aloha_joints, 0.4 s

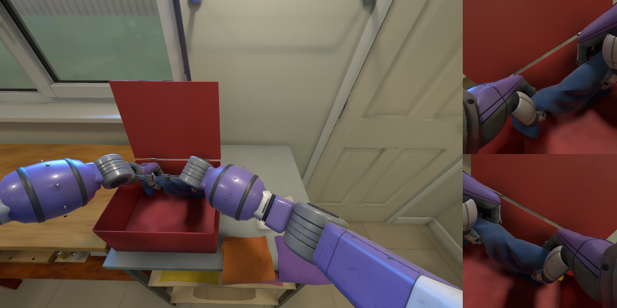R joints 53 -1 -67 72 10 -70 70, 495 135 919, 2 16 -99, 100 -1 2, 21, tips 14 28 125, 21 63 126, 4 66 125, -13 61 122. L joints 64 59 -83 95 42 -41 56, 494 270 917, 0 -8 -100, -100 1 0, 3, tips 16 -41 122, 21 -60 125, 4 -58 124, -12 -56 122. Torso joints 540. Base. Head 0 42. Camera 86 0 1442, 74 0 -67, 0 -100 0
[1.120, 1.031, -1.448, 1.654, 0.739, -0.717, 0.979, 0.03, 0.016, -0.041, 0.122, 0.021, -0.060, 0.125, 0.004, -0.058, 0.124, -0.012, -0.056, 0.122, 0.930, -0.024, -1.165, 1.264, 0.177, -1.226, 1.224, 0.22, 0.014, 0.028, 0.125, 0.021, 0.063, 0.126, 0.004, 0.066, 0.125, -0.013, 0.061, 0.122, 0.540, 0.000, 0.000, 0.000, -0.001, 0.731]

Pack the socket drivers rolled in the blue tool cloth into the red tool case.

[1.078, 1.007, -1.452, 1.613, 0.689, -0.675, 1.005, 0.00, 0.016, -0.046, 0.120, 0.021, -0.055, 0.123, 0.004, -0.057, 0.124, -0.012, -0.056, 0.122, 0.942, -0.023, -1.240, 1.209, 0.186, -1.167, 1.281, 0.06, 0.015, 0.032, 0.125, 0.021, 0.062, 0.125, 0.004, 0.066, 0.125, -0.012, 0.059, 0.122, 0.540, 0.000, 0.000, 0.000, -0.001, 0.731]
